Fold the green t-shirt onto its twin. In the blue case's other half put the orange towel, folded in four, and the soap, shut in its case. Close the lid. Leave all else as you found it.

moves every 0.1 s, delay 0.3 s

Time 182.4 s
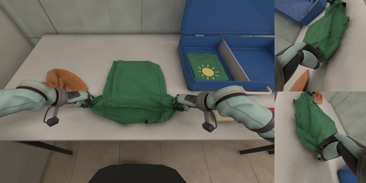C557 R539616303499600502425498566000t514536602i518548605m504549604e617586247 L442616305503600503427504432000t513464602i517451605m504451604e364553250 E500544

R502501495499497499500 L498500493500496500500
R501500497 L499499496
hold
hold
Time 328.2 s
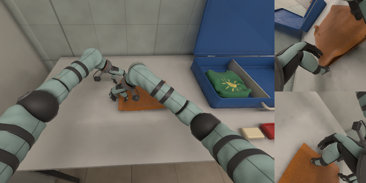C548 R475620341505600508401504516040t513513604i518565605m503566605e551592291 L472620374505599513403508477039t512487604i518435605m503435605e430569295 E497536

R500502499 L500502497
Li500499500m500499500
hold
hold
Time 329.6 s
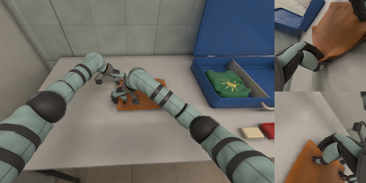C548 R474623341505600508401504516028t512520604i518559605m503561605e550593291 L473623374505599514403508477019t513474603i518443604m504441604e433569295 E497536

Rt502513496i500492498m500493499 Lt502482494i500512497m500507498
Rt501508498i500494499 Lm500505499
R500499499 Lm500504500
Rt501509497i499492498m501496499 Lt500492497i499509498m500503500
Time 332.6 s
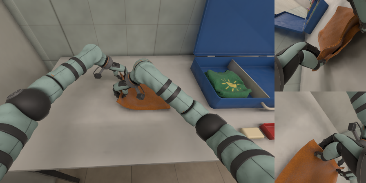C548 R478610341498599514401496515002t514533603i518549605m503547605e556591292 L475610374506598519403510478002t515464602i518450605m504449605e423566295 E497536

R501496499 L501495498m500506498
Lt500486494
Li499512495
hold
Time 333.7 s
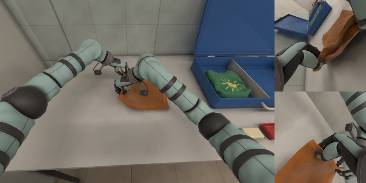C548 R479605341496599516401493515002t514533603i518549605m503547605e558590292 L476606375508597521403512478002t514464603i518450605m504450605e423565295 E497536

R503492499502500501500 L503492498501500500500
R506486500 L505486499502500499500
R507481500502500502500 L507481499503500499500
R508478500503500503500 L508478499503500499500
R509475500504500503500 L508475499503500498500
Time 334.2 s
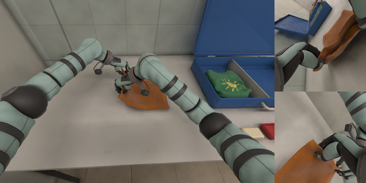C548 R480602342495598517401492515002t514533603i518549605m503547605e559589292 L478603375508597522403513478002t514464603i518450605m503450605e423564295 E497536

R509473500504499503500 L508473500504501497500
R509471501503499503500 L507471500504501497500
R508471501503500503500 L507471500504500497500
R506471500504500503500e502493504 L506471500504500498500
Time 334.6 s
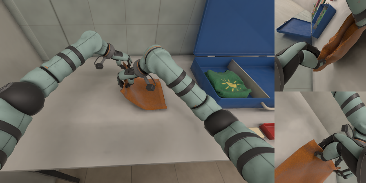C548 R484591342490597523402486514002t514534603i518549605m503547605e563586294 L482591376512595528404517480002t514464603i518450605m503450605e422560296 E497536

R504472500504500503500 L504471500503500498500
R503471501503500504500 L502471500503500497500
R502470501503500504500 L501470500504500496500
R501468501504499504500 L501468500504500496500
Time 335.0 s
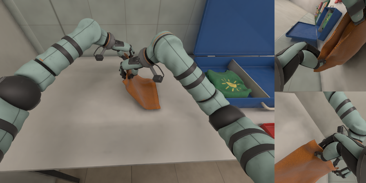C549 R486580343486595528403482513002t514534603i518549605m503547605e565582296 L484580376514594532404521481002t514464603i518450605m503450605e422555296 E497536

R501466501504499504500 L500466500504500496500e502485501
R502464501504500504500 L500464500505500496500e501484501
R502463501504500505500 L500463500505501496500
R502464501504500505500 L500464501505501496500
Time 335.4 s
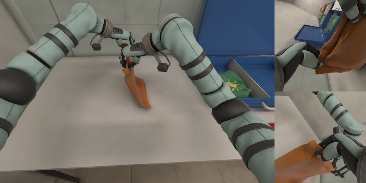C548 R487566344480592533404475511002t514534603i518550605m503547605e565576298 L484567377520591537406528482002t514464603i518450605m503450605e421550296 E497536

R501464502504500505500e494486505 L501463502505500496500
R501465501504500504500e493486505 L500465501504500496500
R501466501504499504500 L500467500504500496500
R501469501504500504500 L500469500504500496500
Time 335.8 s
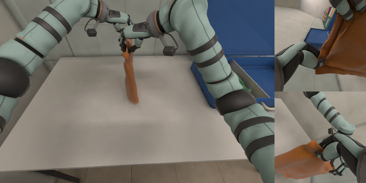C548 R487550346473589538406468509002t514534603i518550605m503547605e565568301 L485550379525586544407535485001t514464603i518450605m503450605e422544296 E497536

R501472500504500504500 L500471500504500497500
R501476500503500503500 L500476500503500497500t501486494
R501480501502500503500 L500480499502500498500
R500485500502500502500 L500486499502500499500
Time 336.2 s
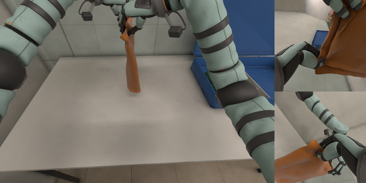C548 R487537347468585543408462507002t514534603i518550606m503547606e563562303 L485537380530582548409540488001t514464603i518450605m503450605e424538296 E497536

R500491499 L500491499
R500495499 L500495498501500499500
hold
hold
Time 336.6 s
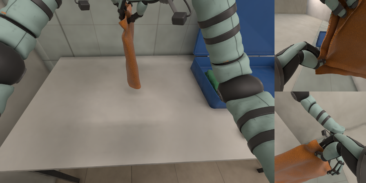C548 R487530347466583544409459506002t514534603i518550606m503547606e563558303 L485531381532580550410542489001t514464603i518450605m503450605e426535296 E497536

hold
hold
hold
R500499498
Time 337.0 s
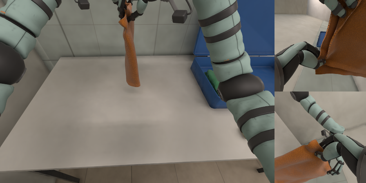C548 R487530348466583544409459506002t514534603i518550606m503547606e563558303 L485530381532580551410543489001t514464603i518450605m503450605e426535296 E497536

hold
hold
R500498498
hold
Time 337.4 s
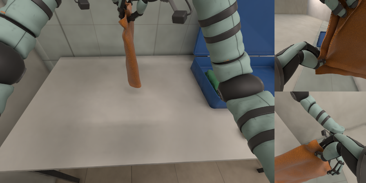C548 R487530347466583544409459506002t514534603i518550606m503547606e563558303 L485531381532580551410543489001t514464603i518450605m503450605e426535296 E497536

hold
hold
hold
hold
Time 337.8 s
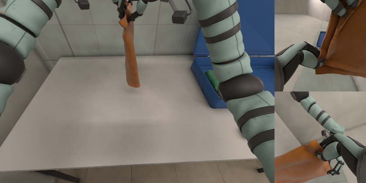C548 R487530347466583544409459506002t514534603i518550606m503547606e563558303 L485531381532580551410543489001t514464603i518450605m503450605e426535296 E497536

hold
hold
hold
hold
hold
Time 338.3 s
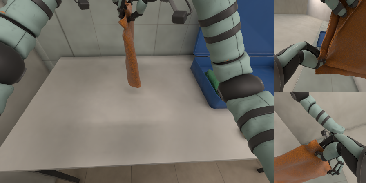C548 R487530347466583544409459506002t514534603i518550606m503547606e563558303 L485531381532580551410543489001t514464603i518450605m503450605e426535296 E497536

hold
hold
B500499500
B500495500
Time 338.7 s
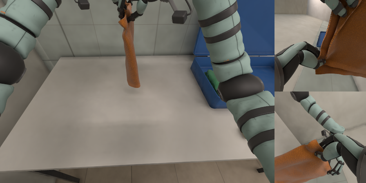C548 R487530347466583544409459506002t514534603i518550606m503547606e563558303 L485531381532580551410543489001t514464603i518450605m503450605e426535296 E497536

B500490500
B500484500
B500478500
B500472500
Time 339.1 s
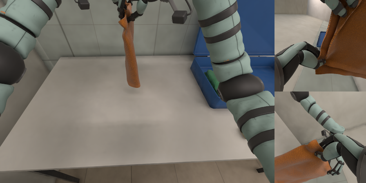C548 R487530347466583544409459506002t514534603i518550606m503547606e564558303 L485531381533580551411543489001t514464603i518450605m503450605e427535296 E497536

B500467500
B500462500
B500457499
B500452499
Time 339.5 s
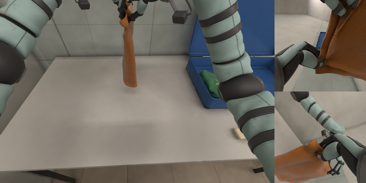C548 R488530347466583545409459506002t514534603i518550606m503547606e566558303 L485531381532580551410543489001t514464603i518450605m503450605e428535296 E497536

B500448500
B499444500
B499441500
B500438500
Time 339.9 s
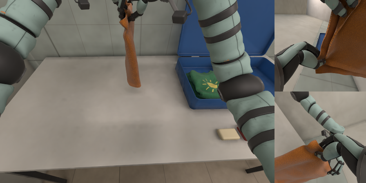C548 R487530347466583544409459506002t514534603i518550606m503547606e566558303 L485531381532580551410543489001t514464603i518450605m503450605e429535296 E497536

B500435499
B500432499
B500431500
B500430500
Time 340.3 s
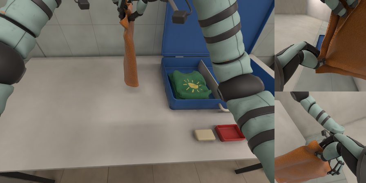C548 R487530347466583545409459506002t514534603i518550606m503547606e567558304 L485530381532580551410543489001t514464603i518450605m503450605e430535297 E497536

B500429499
B500428500
B499428500
B499429499
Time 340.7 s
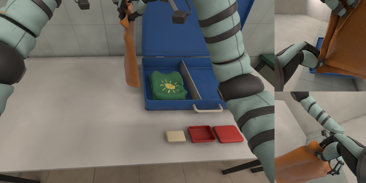C548 R487530347466583544409459506002t514534603i518550606m503547606e567558303 L485531381532580551410543489001t514464603i518450605m503450605e430535296 E497536

B500430499
B500431500
B500433500
B500436500
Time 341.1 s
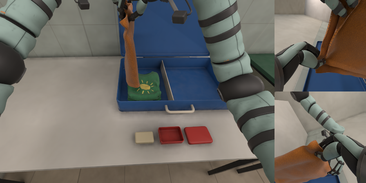C548 R487530347466583544409459506002t514534603i518550606m503547606e566558304 L485530381532580551410543489001t514464603i518450605m503450605e429535297 E497536

B500438500
B500442500
B500446499
B499450499
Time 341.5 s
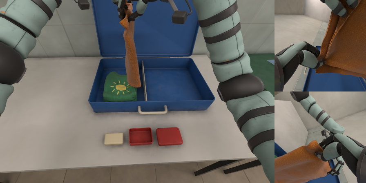C549 R487530347466583544409459506002t514534603i518550606m503547606e566558303 L485531381532580551410543489001t514464603i518450605m503450605e429535296 E497536

B499454500
B500458500
B500463500
B500468500
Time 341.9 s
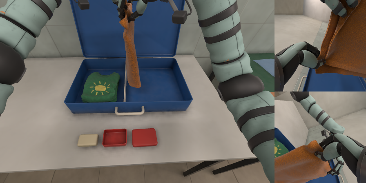C549 R487530347466583544409459506002t514534603i518550606m503547606e565558303 L485531381532580551410543489001t514464603i518450605m503450605e427535296 E497536

B500474500
B500479500
B500485500
B500491500
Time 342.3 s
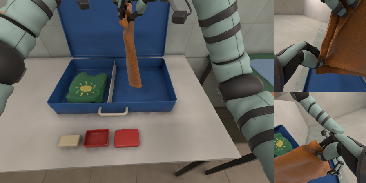C548 R487530347466583544409459506002t514534603i518550606m503547606e563558303 L485531381532580551410543489001t514464603i518450605m503450605e426535296 E497536

hold
hold
hold
hold
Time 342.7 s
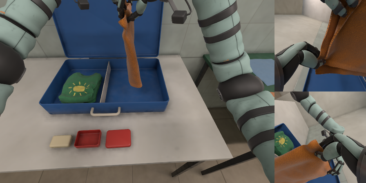C548 R487530347466583544409459506002t514534603i518550606m503547606e562558303 L484531381532580551410543489001t514464603i518450605m503450605e425535296 E497536

hold
hold
hold
hold
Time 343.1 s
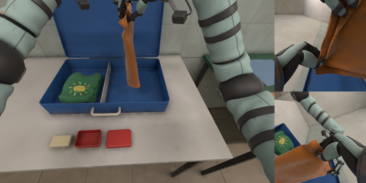C548 R487530347466583544409459506002t514534603i518550606m503547606e563558303 L485531381532580551410543489001t514464603i518450605m503450605e426535296 E497536

hold
hold
hold
hold
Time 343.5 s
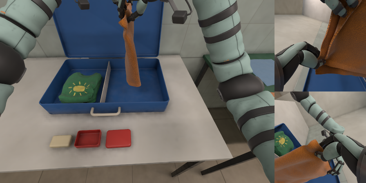C548 R487530347466583544409459506002t514534603i518550606m503547606e563558303 L485531381532580551410543489001t514464603i518450605m503450605e426535296 E497536

hold
hold
hold
hold
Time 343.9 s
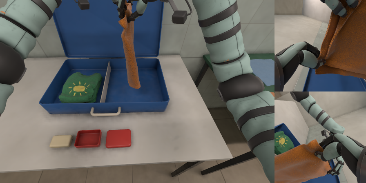C548 R487530347466583544409459506002t514534603i518550606m503547606e563558303 L485531381532580551410543489001t514464603i518450605m503450605e426535296 E497536

hold
hold
hold
hold
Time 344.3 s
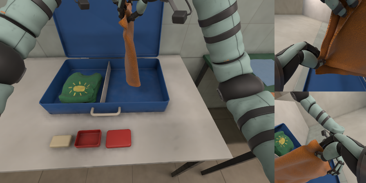C548 R487530347466583544409459506002t514534603i518550606m503547606e563558303 L485531381532580551410543489001t514464603i518450605m503450605e426535296 E497536

hold
hold
hold
hold
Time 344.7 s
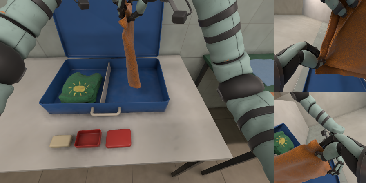C548 R487530347466583544409459506002t514534603i518550606m503547606e563558303 L485531381532580551410543489001t514464603i518450605m503450605e426535296 E497536

hold
hold
hold
hold
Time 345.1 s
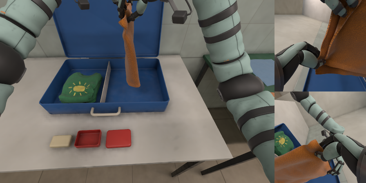C548 R487530347466583544409459506002t514534603i518550606m503547606e563558303 L485531381532580551410543489001t514464603i518450605m503450605e426535296 E497536

hold
hold
hold
hold
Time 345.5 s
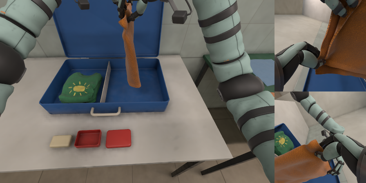C548 R487530347466583544409459506002t514534603i518550606m503547606e563558303 L485531381532580551410543489001t514464603i518450605m503450605e426535296 E497536

hold
hold
hold
hold
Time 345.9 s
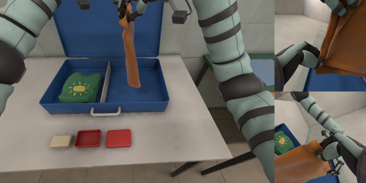C548 R487530347466583544409459506002t514534603i518550606m503547606e563558303 L485531381532580551410543489001t514464603i518450605m503450605e426535296 E497536

hold
hold
R492502498 L492502497500500501500
R484506498500500499500 L484506497
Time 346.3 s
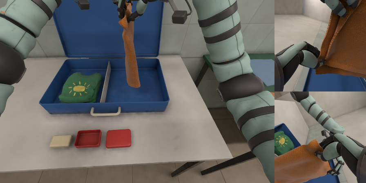C548 R487530347466583544409459506002t514534603i518550606m503547606e563558303 L485531381532580551410543489001t514464603i518450605m503450605e426535296 E497536

R478509497 L478509497499500502500
R474510497499500499500 L475511497498499502500
R473512497499500498500 L475511496499499502500
R474513497499500498500 L475512496499500503500
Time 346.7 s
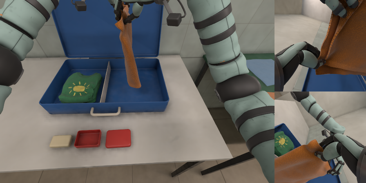C548 R483533347467583544409460506002t514534603i518550606m503547606e559559303 L480533380531581551410542489001t514464603i518450605m503450605e421537296 E497536

R477512497 L477512497498500502500
R480511497500500499500 L480512497498500502500
R483511498499500498500 L483512497499500502500
R486511498499500498500 L486512497499500502500
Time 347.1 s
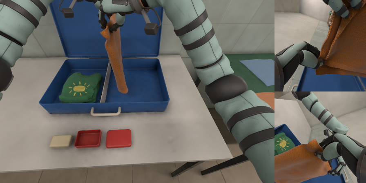C548 R470540346469585543407463507002t514534603i518550606m503547606e552560303 L468540380528583548408538487001t514464603i518450605m503450605e414541294 E497536

R487511497499500498500 L487511497
R488511498 L488511498498500501500
R489511498499500499500 L490511498
R491511498498500498500 L492511498499499501500
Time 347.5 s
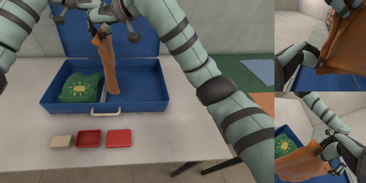C548 R463545346471586541406466507002t514534603i518550605m503547606e547561303 L461545379525584547408535486001t514464603i518450605m503450605e410544293 E497536

R494510498e491506498 L494510498499499501500
R497509498499500499500 L496510498498500501500
R499509499499500499500 L499509498
R501509499499500499500 L501508498499500501500
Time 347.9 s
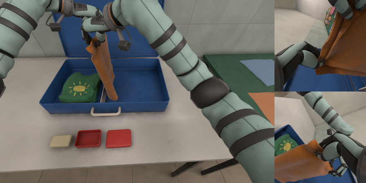C548 R459551346474588539406468508002t514534603i518550605m503547606e543563302 L457551379524586545407534485001t514464603i518450605m503450605e408547292 E497536

R502508499 L502508498
R502507499499500499500 L502508498499500501500
R502507498 L502507498
R503506498 L503506498500500501500
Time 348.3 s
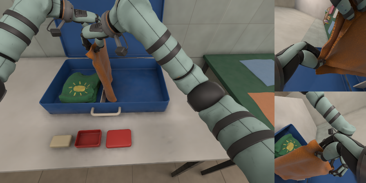C548 R458556346475589538405470509002t514534603i518550605m503547605e543566302 L456555379523587544407533484001t514464603i518450605m503450605e407549292 E497536

R504505499 L505505499500500501500
R507504499499500499500 L507504499499500501500
R511503499 L510503499
R513503500 L513502498500500501500e507498503
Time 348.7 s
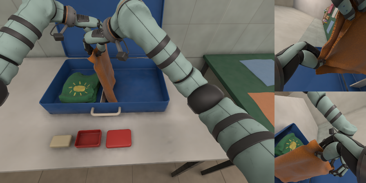C548 R459559346476590537405471509002t514534603i518550605m503547605e544568301 L456559379522588543406531484001t514464603i518450605m503450605e408551292 E497536

R515503500 L516502498500499502500
R516502499 L517502499
R517503499500500499500 L517503499500500501500
R516504500 L515504499
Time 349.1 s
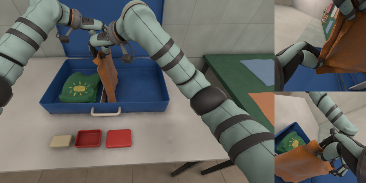C548 R464562346477590536405472509002t514534603i518550605m503547605e548570301 L462562379520589542406529483001t514464603i518450605m503450605e410551293 E497536

R515504500500501499500 L514505499500500501500
R514505499 L514505499
R514507500500500499500 L514506499
R513507500 L514507499501500501500
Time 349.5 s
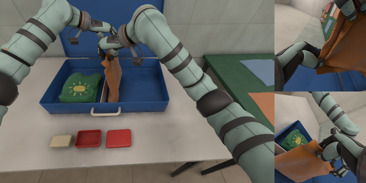C548 R470564346478590537404473509002t514534603i518550605m503547605e554572300 L468564380519589542406528483001t514464603i518450605m503450605e413551294 E497536

R513508499500500499500 L514508499
R514508499501500499500 L514508499500499501500
R514508499501500499500 L513508499500499501500
R513508499e507510495 L514508498501500501500
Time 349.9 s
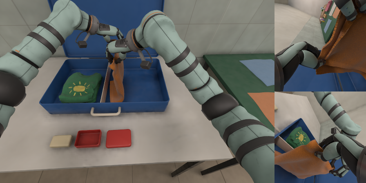C548 R476568347479591537404474510002t514534603i518550605m503547605e559575299 L474568380518589542405527483001t514464603i518450605m503450605e416553295 E497536

R513509500500500499500e506510495 L514509498
R514509500500501499500 L513508499
R514509499501501499500 L514509499501500501500
R515510499501500499500 L516510499
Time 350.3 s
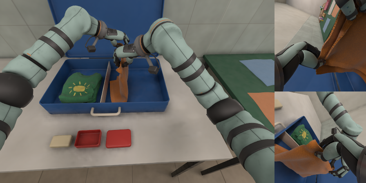C548 R482572347480590538404475509002t514534603i518550605m503547605e563580297 L480572380516589543405526483001t514464603i518450605m503450605e420555296 E497536

R517511500501500499500 L517511499501499501500
R517513500 L517512499501499502500
R517513500501500498500 L517513498
R516512500 L516512499501500501500
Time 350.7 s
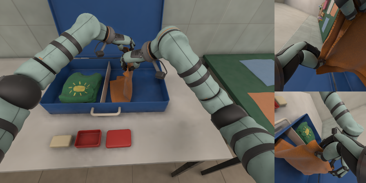C548 R488577347482590539403476510002t514534603i518550605m503547605e568583294 L486577381515589543405525483001t514464603i518450605m503450605e424557296 E497536

R514511499501501499500 L515510499
R512509499 L513509498501500501500
R509506499500500499500 L509506498
R505503499 L505503498
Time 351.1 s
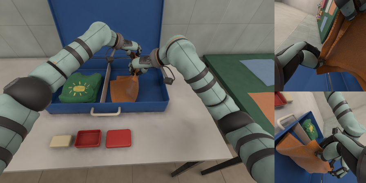C548 R496584348483590540403478510002t514534603i518550605m503547605e574588291 L494584381513589544404523482001t514464603i518450605m503450605e430559297 E497536

R502501499
hold
R500498499 L499498498
hold
